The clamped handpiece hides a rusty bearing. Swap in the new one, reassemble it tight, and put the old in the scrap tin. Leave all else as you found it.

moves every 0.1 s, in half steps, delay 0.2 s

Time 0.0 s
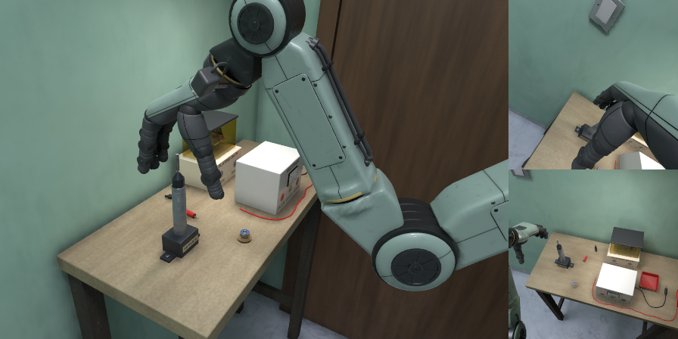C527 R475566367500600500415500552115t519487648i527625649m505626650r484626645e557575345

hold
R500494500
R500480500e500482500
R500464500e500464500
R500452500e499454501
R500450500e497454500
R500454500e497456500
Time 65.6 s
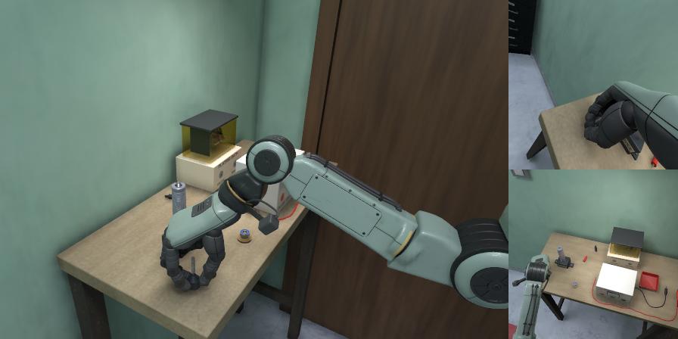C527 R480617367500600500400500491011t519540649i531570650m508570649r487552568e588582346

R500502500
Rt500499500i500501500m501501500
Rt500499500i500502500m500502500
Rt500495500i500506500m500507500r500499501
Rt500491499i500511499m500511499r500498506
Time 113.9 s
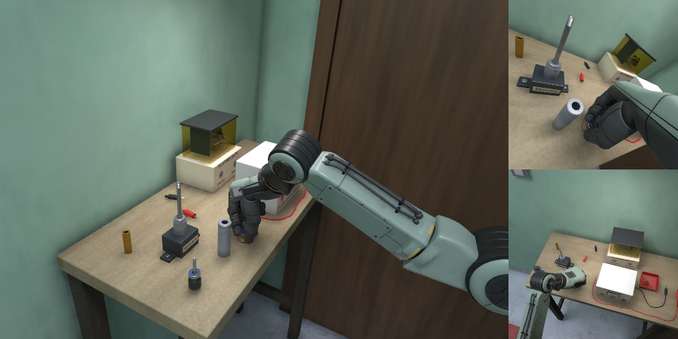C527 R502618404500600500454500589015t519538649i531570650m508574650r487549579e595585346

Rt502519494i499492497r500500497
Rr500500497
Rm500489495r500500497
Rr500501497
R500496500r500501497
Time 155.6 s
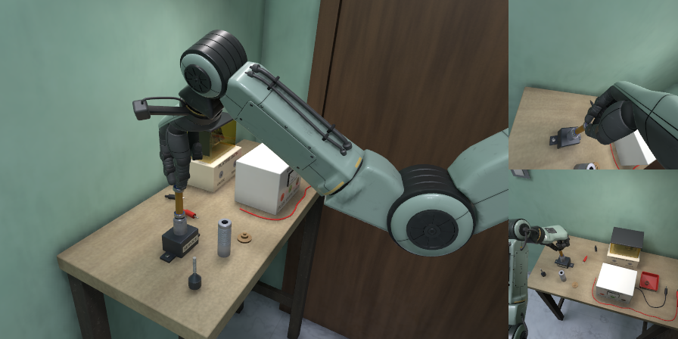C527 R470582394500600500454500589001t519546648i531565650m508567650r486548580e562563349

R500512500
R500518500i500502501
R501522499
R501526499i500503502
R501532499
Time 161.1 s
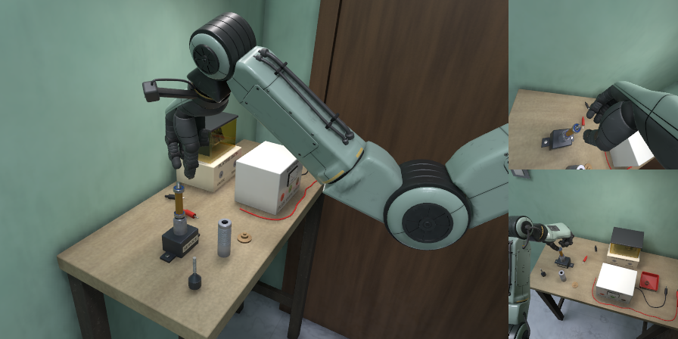C527 R473576398500600500454500589026t519533649i531579650m508579650r487548580e562563352

R552568476i500501500
R550570470
R538560473
R527544479
R517528486
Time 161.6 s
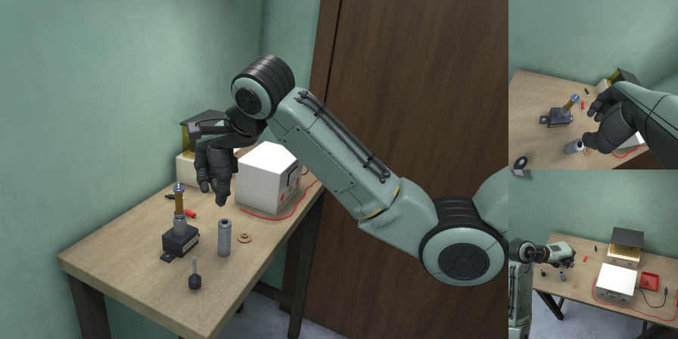C527 R488590395500600500454500589034t519530648i531582650m508582650r487548580e577576347

R509516492
R503506497
hold
hold
hold
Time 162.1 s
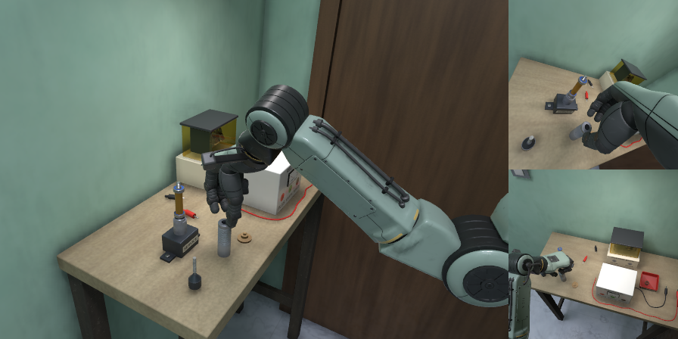C527 R492597391500600500454500589034t519529648i531583650m508582650r487548580e583580345

hold
R500512500
R500524500
R500530500499500501500
R500526500
R500518500
R500510500
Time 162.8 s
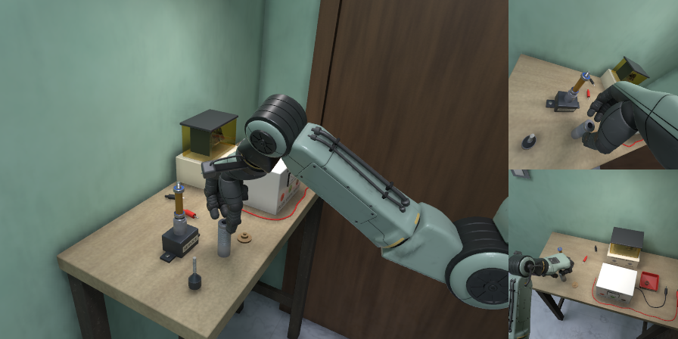C527 R492601391500600500454500589034t519529648i531583650m508582650r487548580e585581344

R500506500
hold
hold
hold
Rt500503500i500496500m500497500
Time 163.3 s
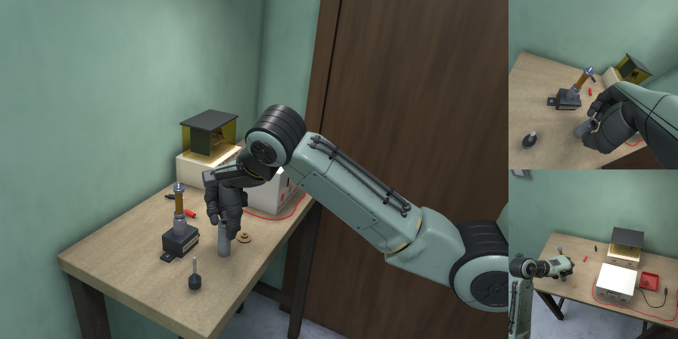C527 R492605391500600500454500589034t519529648i531583650m508582650r487548580e586581344

Rt500505500i500495500m500495500
Ri500495500
Rt500504500i500495500m500495500
Rt500504500i500495500m500495500
Ri500495500m500495500
Rt500499500i500499500m500498500
Rt501506499i499497499m500498499r500500499
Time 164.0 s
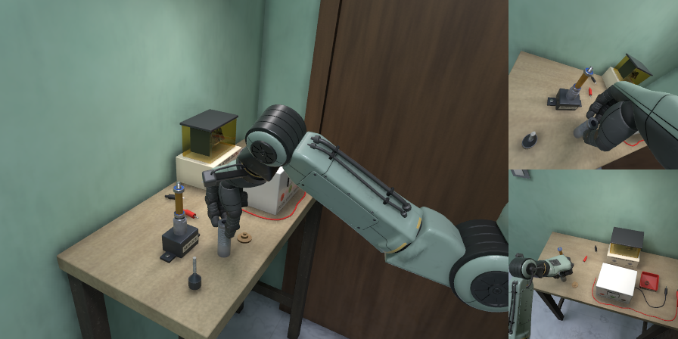C527 R492605391500600500454500589022t519535649i531576650m508576650r487548580e586581344

Rt501513497i499495498m500496498r500500497
Rt502518495i499492497m500494497r500500496
hold
Rt502516495i499490497m500492497r500500496
hold
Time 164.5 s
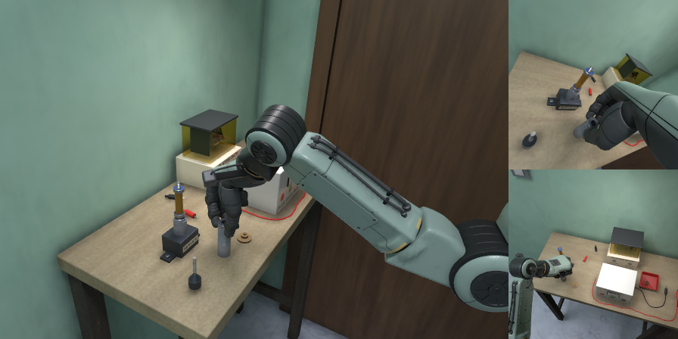C527 R492605391500600500454500589018t519537648i531574650m508574650r487548576e586581344

Rr500500497
Rr500501497
R500488500
R500470500r500501497
R499454501
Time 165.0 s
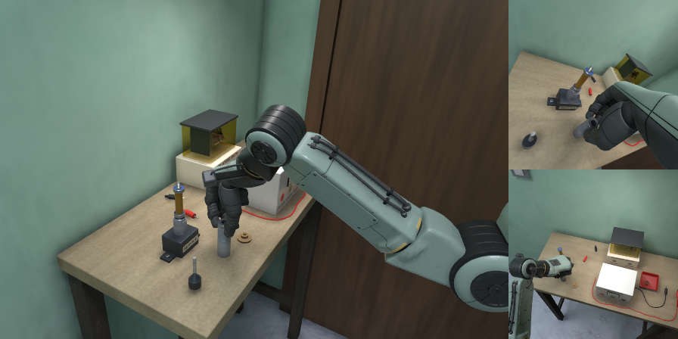C527 R492604391500600500454500589018t519537648i532574650m508574650r487549572e586581344

R497444500r500501497
R492432500
R482420501
R473414501r500502499
R466412503
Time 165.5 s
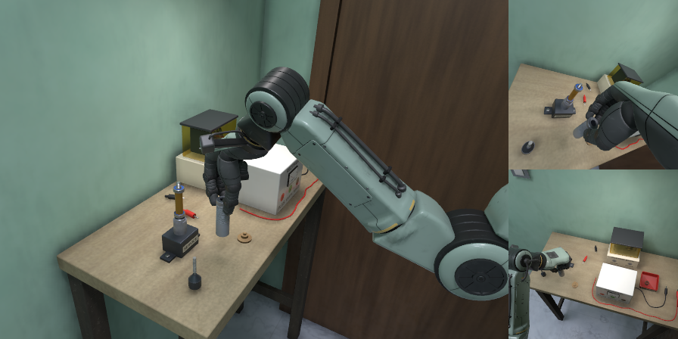C527 R490589392499600500454500589018t519537648i532574650m508574650r487550568e580578346

R460412503
R460414503
R460430503
R460454506
R459484507
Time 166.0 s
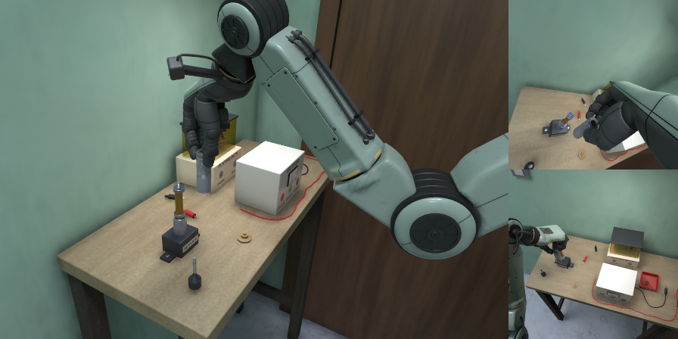C527 R480565392499600500454500589018t519537648i532574650m508574650r487552567e563565349

R456510510
R463518508
R477514506
R489506503501500501500
R497502500
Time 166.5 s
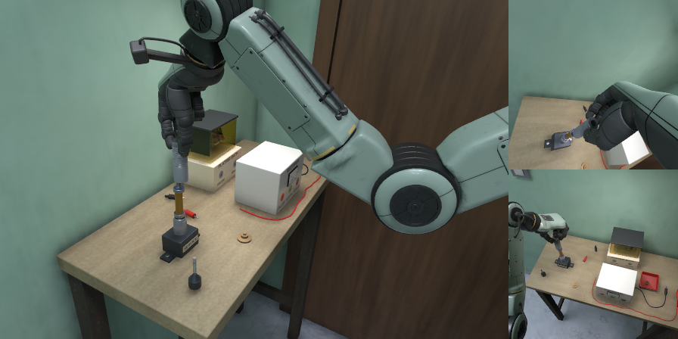C527 R470564394500600499454501589018t519537648i532574650m508574650r487552567e555556351

hold
hold
hold
R500502500
R500506500
R501508501
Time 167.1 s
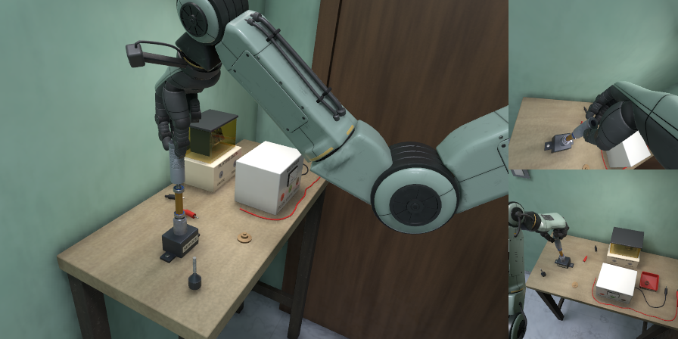C527 R469565395500600500454500589018t519537648i532574650m508574650r487552567e555556351

R501508501
R500508503
R499510501
R500510500
R501508499
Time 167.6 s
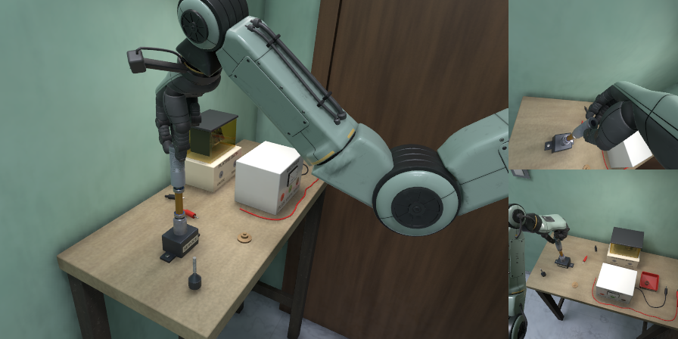C527 R469567395500600500454500589018t519537648i532574650m508574650r487552567e556557351

R500508500
R500508500
R500506500
hold
hold
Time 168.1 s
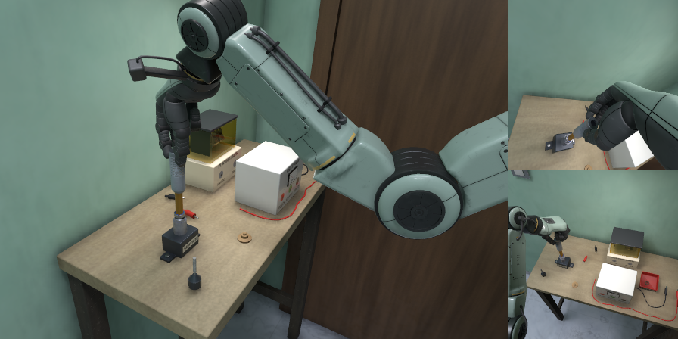C527 R469569395500600500454500589018t519537648i532574650m508574650r487552567e557558351

hold
R501522499
R501544499
R500556500t503516496
R500556500
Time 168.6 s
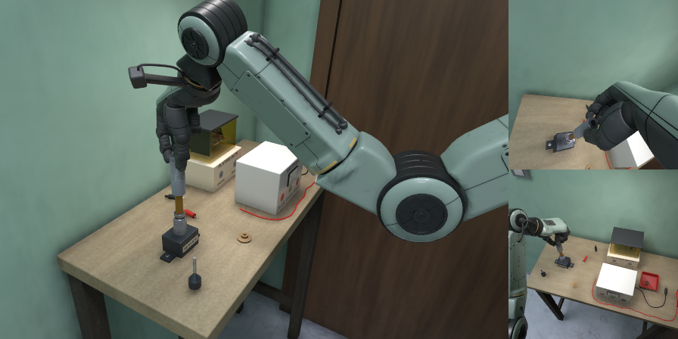C527 R469571395500600500454500589018t519537648i532574650m508574650r487552567e558559351

R503548500
R500536500
R500526500
R500516500
R500508500
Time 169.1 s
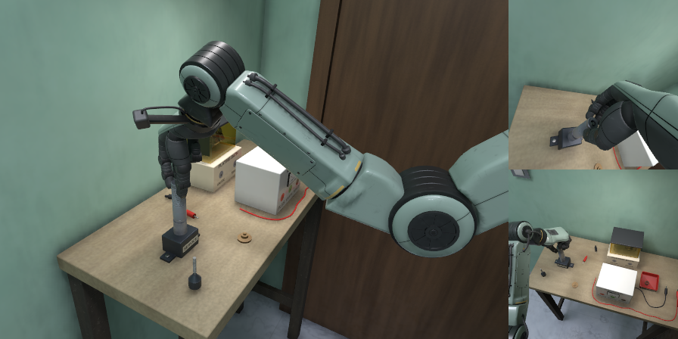C527 R469585395500600500454500589018t520537649i532574650m508573650r487552567e562564349

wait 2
Rt501509498i499495499m500496499
Rt501500500i500499500m500499500
Rt500499500i500501500m500501500
hold
Rt500499500i500501500m500501500
Ri500501500m500501500
Rt500497500i500503500m500503500
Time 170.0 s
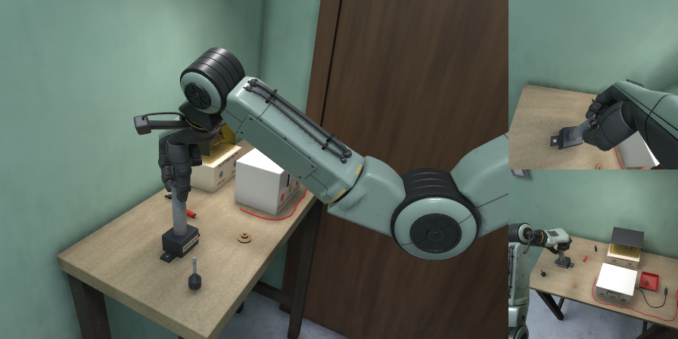C527 R469587395500600500454500589021t520534649i532575650m508574650r487552567e563565349

Rm500504500
Rt500499500m500503500
Rt500501500m500502500r500498505
Ri499501500r500496508
Rr500497509
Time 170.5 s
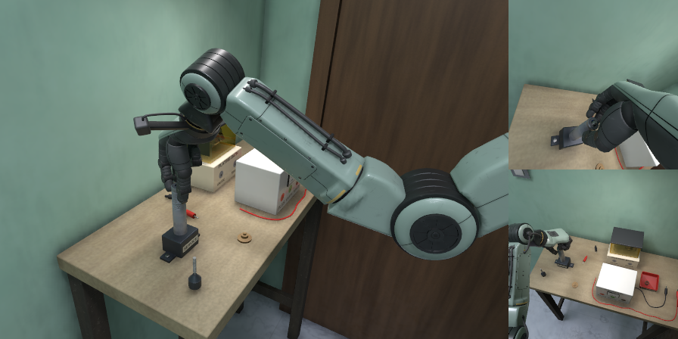C527 R469588395500600500454500589027t520532649i532578650m508578650r487552567e563565349

R500490500t499501500r500499507
R500472500r500500505
R501458499
R501450499500498500500
R506456486500482500500
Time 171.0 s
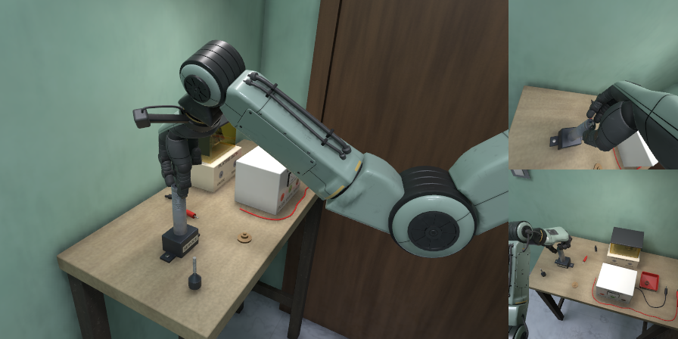C527 R469584395500600500454500589026t519533649i531579650m508579650r487548579e562564349

R513468467500458500500
R520486452499440499500
R524504445499432499500
R527528442500430500500
R527552442500430500500
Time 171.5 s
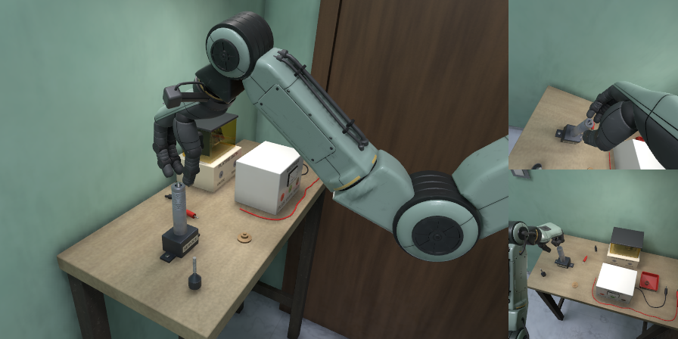C527 R472575387500600500426500568026t519534649i531579650m508579650r487548579e564566350

R524568445499434499500
R523578449497438500500
R520574458497446500500
R516562468497456500500
R510544479497470500500
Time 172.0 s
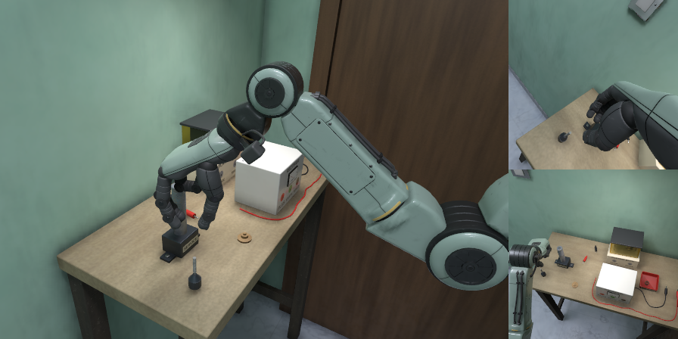C527 R479591372500600501401500512026t519534649i531579650m508579650r487548579e578576348

R506526489499482501500
R503512494500492500500
hold
hold
hold
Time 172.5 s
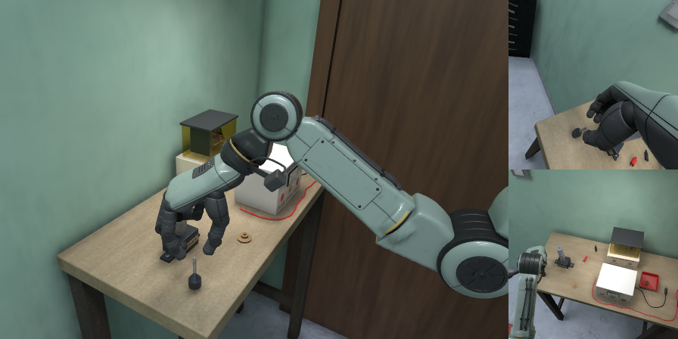C527 R481600367500600501400500491026t519534649i531579650m508579650r487548579e583579348

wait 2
R499516501
R499534501
R500552500
R500564500
R500560500499500501500
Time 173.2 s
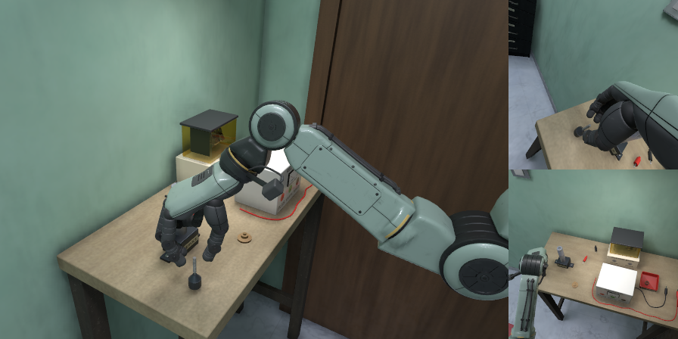C527 R480605367500600500400500491026t519534649i531579650m508579650r487548579e584580348

R500546500
R501528499
R501516499
hold
hold
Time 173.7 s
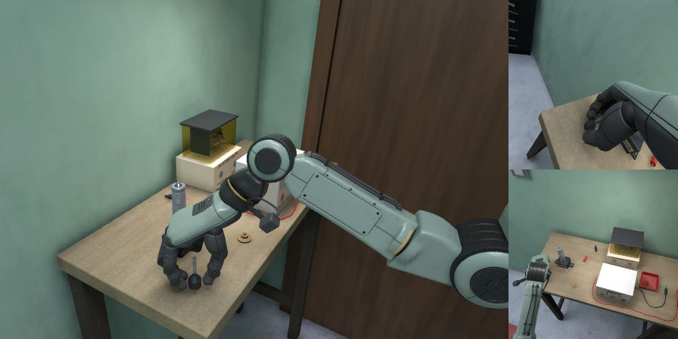C527 R481617367500600500400500491026t519534649i531579650m508579650r487548579e588582346

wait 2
Rt500502500i500498500m500498500
Rt500506500i500495500m500495500
Ri500495500
Rt500505500i500494500m500495500
Rt500505500i500494500m500495500
Rt500500499i500494500m500495500
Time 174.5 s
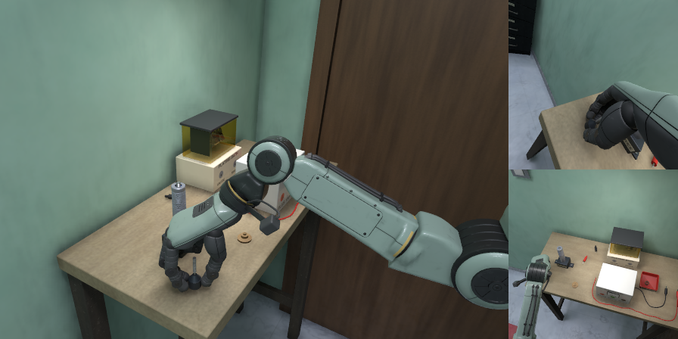C527 R481618367500600500400500491018t519538649i531575650m508575650r487548579e588582346

Rt500504498i500498499m500499499
Rt501510497i499498498m499498498r500500498
Rt502516496i499497498m499496498r500500496
Ri499495498m499495497
Ri499493498m500494497r500500496
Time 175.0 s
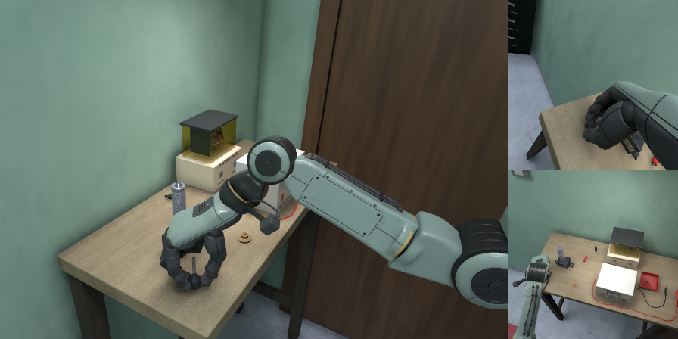C527 R481618367500600500400500491014t519539648i531571650m508573650r487548579e588582346

Rt501511497r500500497
Rm500494498r500500497
Rr500501497
hold
R500496500r500501497
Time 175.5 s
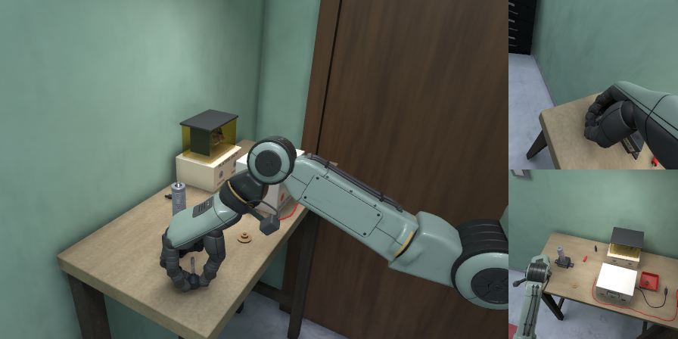C527 R481618367500600500400500491012t520541648i531572650m508573649r487549573e588582346

R500480500
R499462501500498500500r500501497
R497448506500494500500
R493440510500486500500
R483432520500470500500r500501499
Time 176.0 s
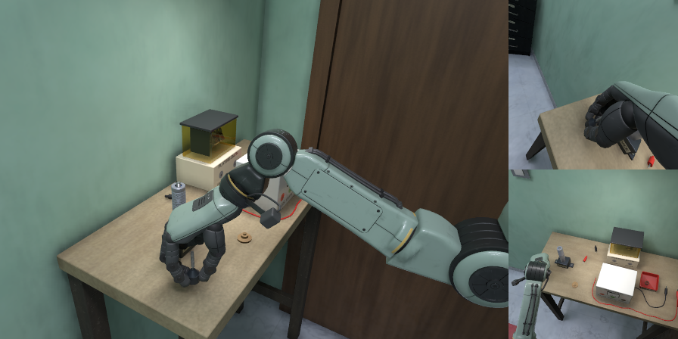C527 R480614367500600500400500491012t520541648i531572650m508572650r487550569e587582347

R474424531500454500500
R470418538499446499500
R470418541499442499500
R470424541500444500500
R473430541500448500500
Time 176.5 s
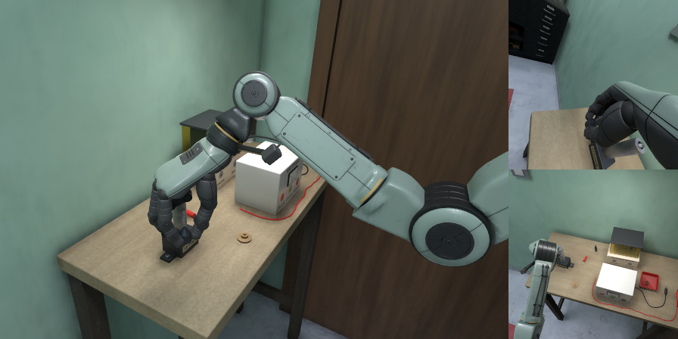C527 R475594374500600500409500459012t520541649i531572650m508572650r487551567e573570357

R477440540500454500500
R484456538500460500500
R489468537500464500500
R491478534500466500500
R497494534500470500500
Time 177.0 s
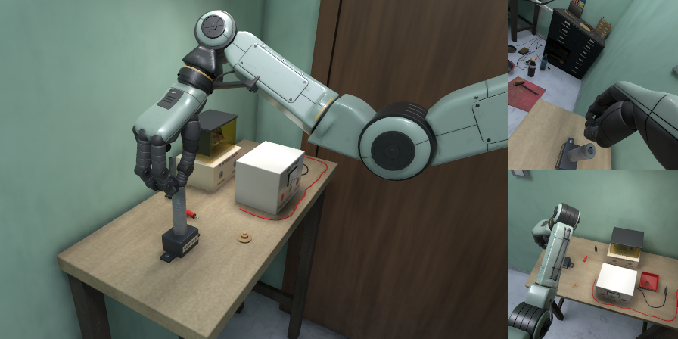C527 R469577385500600500438500421012t520541648i531572650m508572650r487551567e555546372

R501508533500474500500
R503512528500478500500
R503510520501486501500
R504506510503494500500
R503502503501498499500
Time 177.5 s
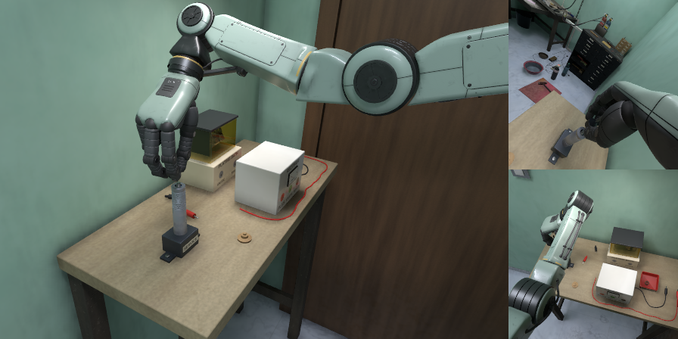C527 R468576393500600499460499408012t520541649i531572650m508572650r487551567e548525380

hold
hold
Rt500511497
hold
hold
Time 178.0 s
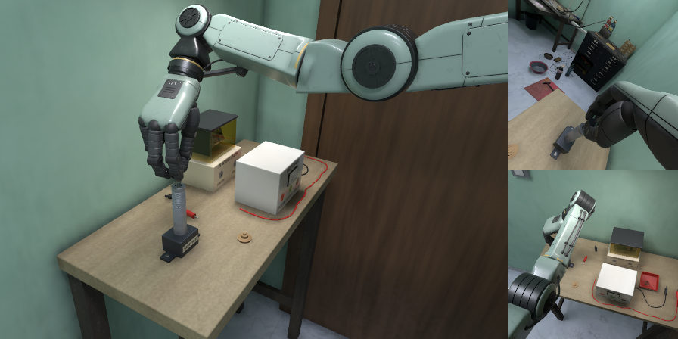C527 R469577395500600500465500406012t520541648i531572650m508572650r487551567e548522381

R499502499
R499506499
R500508500
R500508500
R501508499
